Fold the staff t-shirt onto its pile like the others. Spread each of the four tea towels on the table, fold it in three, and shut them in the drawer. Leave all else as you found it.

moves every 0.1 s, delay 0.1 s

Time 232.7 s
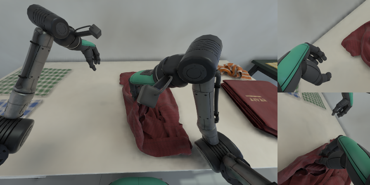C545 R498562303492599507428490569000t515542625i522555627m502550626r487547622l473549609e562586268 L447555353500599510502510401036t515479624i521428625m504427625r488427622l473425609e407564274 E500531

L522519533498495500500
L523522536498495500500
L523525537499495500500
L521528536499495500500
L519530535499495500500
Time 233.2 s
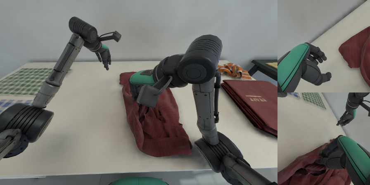C545 R498562303492599507428490569000t515542625i522555627m502550626r487547622l473549609e562586268 L457566370499600506510506401036t515479624i521428625m504427625r488427622l473425609e421562282 E500531

L517531534499494500500
L515533533499494500500
L514534531498493500500
L512534527498493500500
L509531523499494500500
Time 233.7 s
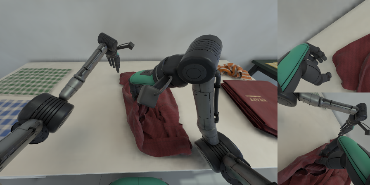C545 R498562303492599507428490569000t515542625i522555627m502550626r487547622l473549609e562586268 L465582387499600501520501402036t515479624i521428625m504427625r488427622l473425609e437556288 E500531

L505523516499496499500
L503514510
L501507505
hold
hold
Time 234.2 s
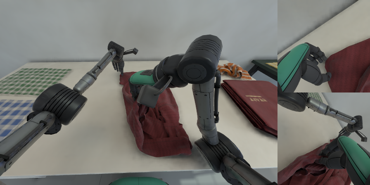C545 R498562303492599507428490569000t515542625i522555627m502550626r487547622l473549609e562586268 L468591393500600499524500403036t515479624i521428625m504427625r488427622l473425609e444552290 E500531

hold
L500501499
L501503499
L501506500
L502508501
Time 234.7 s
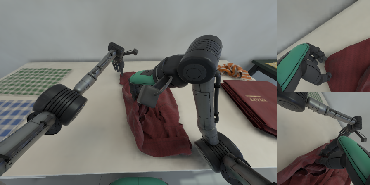C545 R498562303492599507428490569000t515542625i522555627m502550626r487547622l473549609e562586268 L468592393500600500525500403036t515479624i521428625m504427625r488427622l473425609e444553290 E500531

L502510501
L503510500
L502510500
L502509500
L502507500
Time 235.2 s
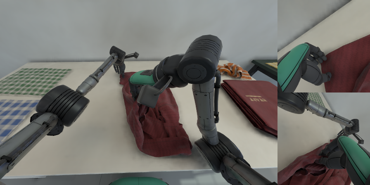C545 R498562303492599507428490569000t515542625i522555627m502550626r487547622l473549609e562586268 L469597393500600500525500403036t515479624i521428625m504427625r488427622l473425609e445554289 E500531

L502505500
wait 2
Lm499500500
hold
Li500499500
L500504500i501499501
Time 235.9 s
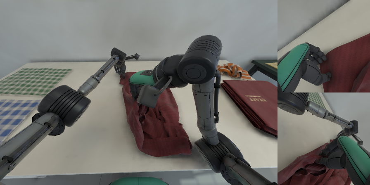C545 R498562303492599507428490569000t515542625i522555627m502550626r487547622l473549609e562586269 L469598394500600500524500403036t514479624i521428625m504428625r488427622l473425609e446554290 E500531

L500505500
hold
Lm501500501
Lt501499500i500498500
hold
Lt501497500i500503500m500502500r500503500l500503500
L499505499t501495500i500504500m500505500r500505500l500505500
Li500505500r500505500l500505500
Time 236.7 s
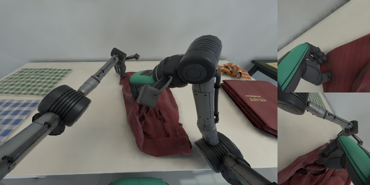C545 R498562303492599507428490569000t515542625i522555627m502550626r487547622l473549609e562586269 L469598394500600501524501403032t515477624i521430625m504430625r488430622l472428609e446554290 E500531

Lt500496500i500505500m500505500r500505500l500505500
Lt500496500i500505500m500505500r500505500l500505500
Lt500496500i500505500m500505500r500505500l500505500
Lt500496500i500505500m500505500r500505500l500505500
Lt500495500i500505500m500504500r500505500l500505500
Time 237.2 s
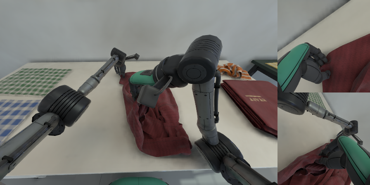C545 R498562303492599507428490569000t515542625i522555627m502550626r487547622l473549609e562586269 L469598394500600501524501403020t515472624i521437625m504438625r488438622l472436609e446554290 E500531

Lt500495500i500505500m500504500r500505500l500504500
Lt500495500i500506500m500504500r500505500l500505500
Lt500495500i500506500m500504500r500505500l500505500
Lt500494500i500506500m500504500r500505500l500505500
Lt500494500i500506500m500504501r500505500l500505500
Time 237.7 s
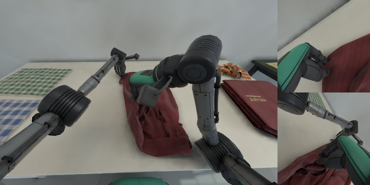C545 R498562303492599507428490569000t515542625i522555627m502550626r487547622l473549609e562586269 L469598394500600501524501403006t515466625i521445626m504445625r488446622l472444609e446554290 E500531

Lt500494499i500506499m500504500r500505500l500505500
Lt501493499i500507498m500505500r500505500l500505500
Lt501494499m500505499r500505500l501505500
Lt501497500i500502500m500505500
Lt501490498i499505499m500502499
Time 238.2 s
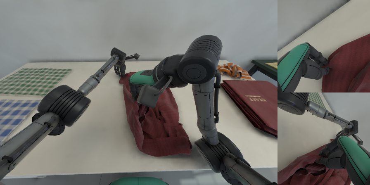C545 R498562303492599507428490569000t515542625i522555627m502550626r487547622l473549609e562586269 L469598394500600500524500403001t515464625i522448626m504449626r487452622l472450609e446554290 E500531

Lt502477491i498512495m500506497
Lt504464483i498520491m501510494
Lt505460480i498521490m501511494
Lt506461480
hold
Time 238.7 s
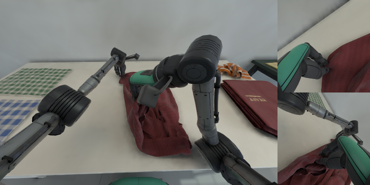C545 R498562303492599507428490569000t515542625i522555627m502550626r487547622l473549609e562586269 L469598394500600500524500403000t514462625i521448626m504449625r488454622l473452609e446554290 E500531

hold
L499502500
L499496499
L498486498
L498476497
L497468495502502500500
L496466493503504501500
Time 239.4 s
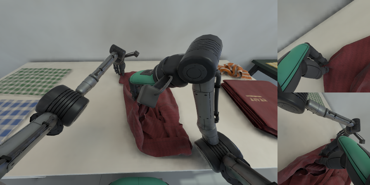C545 R498561303492599507428490569000t515542625i522555627m502550626r487547622l473549609e562586268 L469591393500600500524500403000t514462625i521448626m504449625r488454622l473452609e443554289 E500531

L493467490503506501500e476506498
L492467488503507500500e474506497
L489468485504508500500e472507495
L487468483504508500500
L484469480504508501500
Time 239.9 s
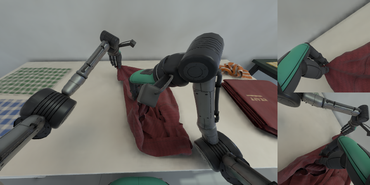C545 R498561303492599507428490569000t515542625i522555627m502550626r487547622l473549609e562586268 L465574387499600508513508401000t514462625i521448626m504449625r488454622l473452609e430557287 E500531

L483471478504507501500
L483474479503506500500
L484479481502506500500
L487485485502505500500
L492491490
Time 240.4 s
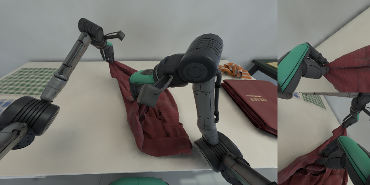C545 R498561303492599507428490569000t515542625i522555627m502550626r487547622l473549609e562586268 L457561377499599514502514401000t514462625i521448626m504449625r488454622l473452609e419560282 E500531

L496496495
hold
L500500500
hold
hold
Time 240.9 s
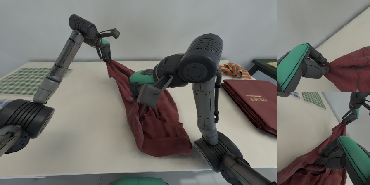C545 R498561303492599507428490569000t515542625i522555627m502550626r487547622l473549609e562586268 L455560375500599515501515401000t514462625i521448626m504449625r488454622l473452609e417560282 E500531

R500497499 L500497500
R500493499501500500500e503492500 L500492499e502494498
R500488499e506485497 L500486499501500500500e504489497
R500483499e508479495 L500481499e505482495
R500481498e507476493 L500480498e505479494
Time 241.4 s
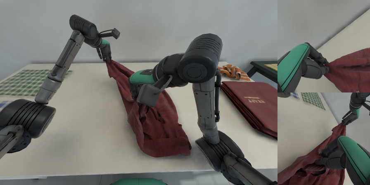C544 R498561305492599508428489569000t515542625i522555627m502550626r487547622l473549609e563585270 L455559377500599515500515401000t514462625i521448626m504449625r488454622l473452609e419560283 E500531

R500478499e506473494 L500477499e506475494
R500474500e505470496 L500473500e507473495
R500473500e504470496 L500474500e507473495
R501475500e504471495 L500475500e505473494
R501478500e505474493 L500478499e504475494
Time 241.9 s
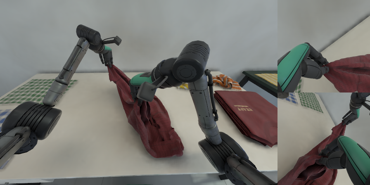C541 R498562311492599507428489569000t515542625i522555627m502550626r487547622l473549609e566585274 L455560383500599515501515401000t514462625i521448626m504449625r488454622l473452609e422560287 E500531

R500480500501500500500e505475493 L500480499e504476494
R500480500e504475493 L500480500501500500500e504476494
R500479500e503475494 L500478501e504475495
R500479499e503475495 L500479500e504475495
R500480499e503476495 L500480499e504476495
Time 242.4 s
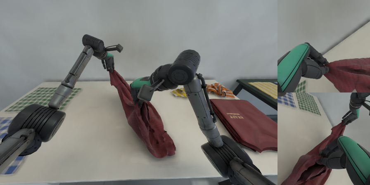C538 R498565316492599508428489569000t515542625i522555627m502550626r487547622l473549609e568585277 L455562389500599516501516401000t514462625i521448626m504449625r488454622l473452609e424561290 E500531

R500480500e503476495 L500481499e504476495
R500478500e502474496 L500478500e505475496
R500478500e502475496 L500478500e505474496
R500479500e502475495 L500479500e504475496
R500479500e503475496 L500479500e504474496
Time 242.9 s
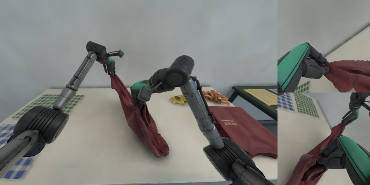C535 R498567321493599508428489569000t515542625i522555627m502550626r487547622l473549609e569585279 L455564393500599516501516401000t514462625i521448626m504449625r488454622l473452609e426561292 E500531

R500479500e503474496 L500479500e504475497
R500478500499500500500e502474497 L500478500e504474497
R500478500e502475496 L500479500e504475497
R500478500e502475496 L500478500e504474497
R500478500e503475496 L500479500499501500500e504474497
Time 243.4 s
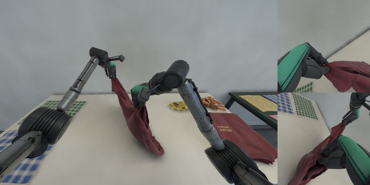C533 R498569325493599507428490569000t515542625i522555627m502550626r487547622l473549609e570585280 L455566397500599516501516401000t514462625i521448626m504449625r488454622l473452609e428561294 E500531

R500476500e502474498 L500477500i497523489e504473498
R500477500e502475498 L500477500500500500500e504475498
R500479500e503476497 L500478500e503477498
R500479500e503476497 L500479500e503477498
R501478500e502475498 L500478500e503476498
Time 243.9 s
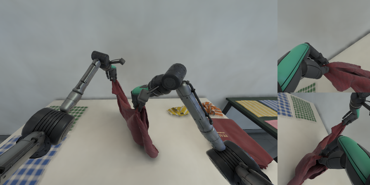C532 R498570327493599507428490569000t515542625i522555627m502550626r487547622l473549609e571584282 L455568400500599515500515401000t515461625i523448626m504449626r488454622l473452609e430560296 E500531

R500477500e502475498 L500478499e503476499
R500477499e503475499 L500478499e503476499
R500478499e503475499 L500479500e503477499
R500481500e504477498 L500482500e503479499
R500486500e504480497 L500486500e503482498
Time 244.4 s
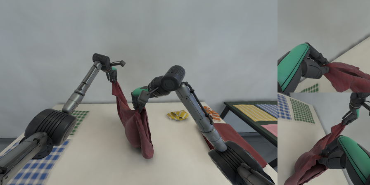C531 R498571329493599507428490569000t515542625i522555627m502550626r487547622l473549609e573584282 L455569401500599515500515401000t514461625i523448626m504449626r488454622l473452609e431561296 E500531

R500490500e504486498 L500490500499500500500e503488499
R500494500e503492500 L500494500e503493499
hold
hold
hold
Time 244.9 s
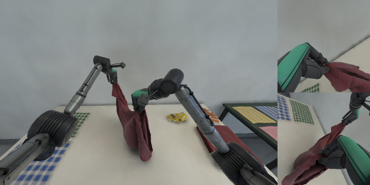C531 R498573329493599507428490569000t515542625i522555627m502550626r487547622l473549609e574584282 L455571401500599514500514401000t514461625i523448626m504449626r488454622l473452609e432562296 E500531

R500498499 L500498499
hold
R502497500500501500500 L500497499501500500500
R505495502501502501500 L499494498502500500500
R509490506504503502500 L498489496504501500500e490503497
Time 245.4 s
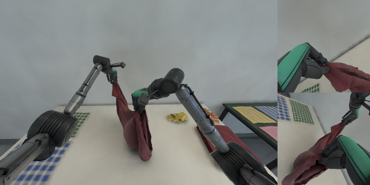C531 R498572329492599508429489570000t515542625i522555627m502550626r487547622l473549609e574584282 L455570401500599516500516401000t514461625i523448626m504449626r488454622l473452609e432562296 E500531

R516483510507505505500 L496481494507502499500
R523477515509507506500 L494473492510502499500t505463481
R528473518511509508500 L494466490513502499500m501511494
R530470520512509508500 L494463488514502499500
R531468522513510509500 L494462488514503499500
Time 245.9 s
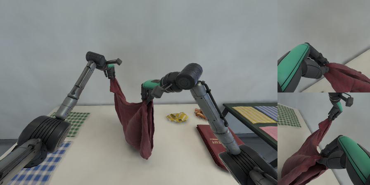C531 R508562337484596523439472574000t515542625i522555627m502550626r487547622l473549609e580584280 L453558398501595531498531405000t514461625i523448626m505449626r488454622l473452609e426565294 E500531

R531468522513510509500 L495461489514503499500
R529468522513510509500 L495461489514503499500
R529468523513510509500 L495460489514503499500
R528468523513511509500 L496459488514503499500
R527468523513510508500 L497458488515502499500
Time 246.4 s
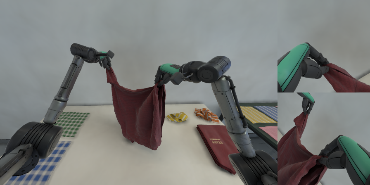C531 R523545350476585547459447574000t515542625i522555627m502550626r487547622l473549609e585583277 L450538393505584554494554416000t514460624i523448626m505448626r488454622l473452609e420568291 E500531

R526468523513510507500 L499458488514502499500
R526467523513509506500 L499457489513502499500
R525467524513508504500 L500456489513502499500
R525466524513508503500 L499455488512501498500
R524466524513508503500 L500454488512501498500
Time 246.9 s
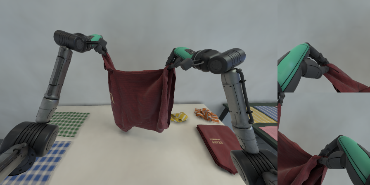C531 R537529363477570568476428566000t515542625i522555627m502550626r487547622l473549609e586582278 L450516388508569572492573432000t514460624i523448626m505448626r488454622l473452609e418567290 E500531

R524466524512508504500 L500453488512502498500
R523466525512507504500 L500452488513502499500
R521467524512507503500 L499453488512502498500
R519470522511507503500 L500457489511501498500
R516475518509506502500 L500464491509501499500
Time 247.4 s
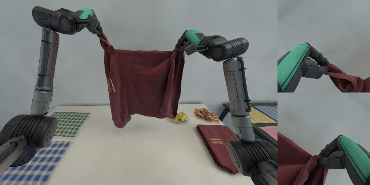C531 R549510377484552584490414551000t515542625i522555627m502550626r487547622l473549609e584576284 L450489382512551585493586450000t514460624i523448626m505448626r488454622l473452609e418559293 E500531

R511482512507504502500 L500475494507501500500
R506489506504503501500 L499485496
hold
R500498500501501500500
R500500500
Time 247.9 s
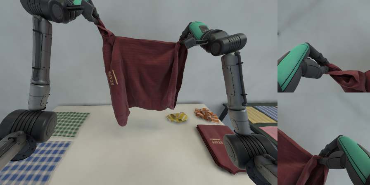C531 R553505381487546588493411546000t515542625i522555627m502550626r487547622l473549609e582574286 L450482380513545588493589455000t514460624i523448626m505448626r488454622l473452609e418557294 E500531

hold
E500496
E500479
L500499499 E500459
E500450
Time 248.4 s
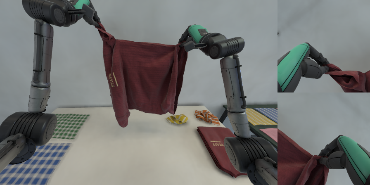C529 R553506381487546588493411545000t515542625i522555627m502550626r487547622l473549609e582575285 L450483380513545588493589455000t514460624i523448626m505448626r488454622l473452609e418558294 E500529

E500461
hold
hold
hold
hold
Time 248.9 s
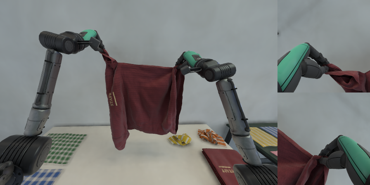C520 R553510380487546588493411545000t515542625i522555627m502550626r487547622l473549609e582579285 L450487379513545588493589455000t514460624i523448626m505448626r488454622l473452609e418562293 E500520

hold
hold
hold
hold
hold
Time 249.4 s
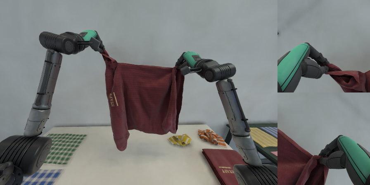C520 R553510380487546588493411545000t515542625i522555627m502550626r487547622l473549609e582579285 L450487379513545588493589455000t514460624i523448626m505448626r488454622l473452609e418562293 E500520

hold
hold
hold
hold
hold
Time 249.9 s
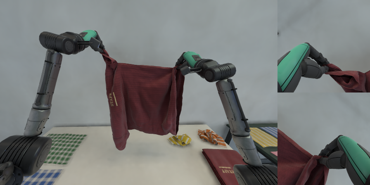C520 R553510380487546588493411545000t515542625i522555627m502550626r487547622l473549609e582579285 L450487379513545588493589455000t514460624i523448626m505448626r488454622l473452609e418562293 E500520

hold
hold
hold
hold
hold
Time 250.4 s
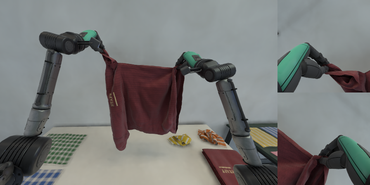C520 R553510380487546588493411545000t515542625i522555627m502550626r487547622l473549609e582579285 L450487379513545588493589455000t514460624i523448626m505448626r488454622l473452609e418562293 E500520

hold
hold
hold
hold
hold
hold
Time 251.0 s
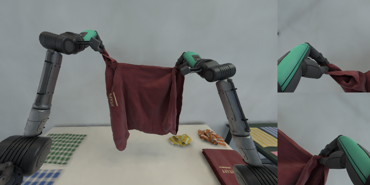C520 R553510380487546588493411545000t515542625i522555627m502550626r487547622l473549609e582579285 L450487379513545588493589455000t514460624i523448626m505448626r488454622l473452609e418562293 E500520

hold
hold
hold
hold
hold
